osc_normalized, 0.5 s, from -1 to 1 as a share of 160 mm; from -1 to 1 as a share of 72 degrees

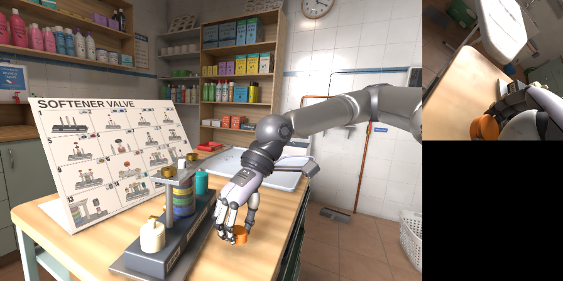R 354 -114 36, 0 0 -100, 37 93 0, 27, tips 13 20 104, 18 59 105, 3 59 105, -11 53 103. Base. Camera 232 201 271, 50 -85 -19, -86 -51 3

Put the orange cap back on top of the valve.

[0.270, 0.017, 0.520, -0.002, 0.001, -0.269, 0.70, 0.000, 0.000, 0.000, 0.000, 0.000, 0.000, 0.000, 0.000, 0.000, 0.000, 0.000, 0.000, 0.000, 0.000, 0.000]
